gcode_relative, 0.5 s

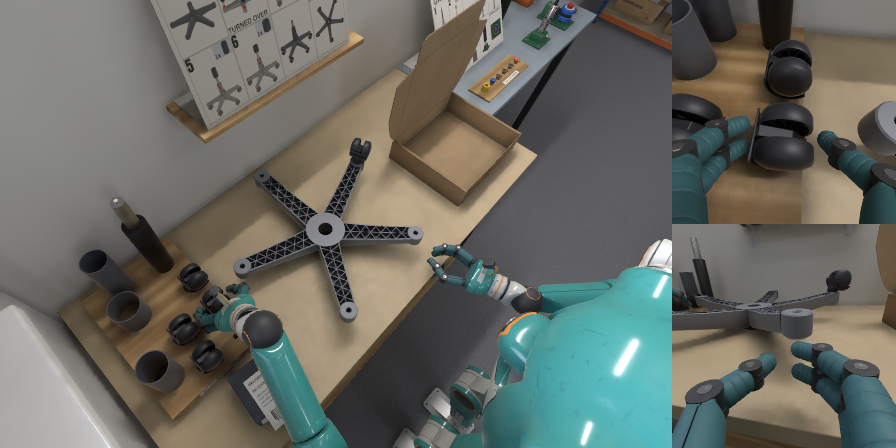R 387 -150 51, 97 22 -8, 22 -98 1, 13, tips 0 -16 146, 12 15 147, -12 14 146. L 686 311 62, 73 4 -69, 5 -100 -1, 62, tips 0 40 145, 12 -39 147, -12 -40 146. Base. Camera 311 385 943, 31 -41 -86, -73 -68 6

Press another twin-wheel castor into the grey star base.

T1 G91 G1 X-0.3 Y0.4 Z0.2 A-0.1 B0.0 C-0.1 S12.9
T2 G91 G1 X0.0 Y0.0 Z0.0 A0.0 B0.0 C0.0 S51.8
T2 M100 (thumb) 0.0 -5.0 0.0
T2 M100 (index) 0.0 5.8 0.0
T2 M100 (middle) 0.0 6.0 0.0
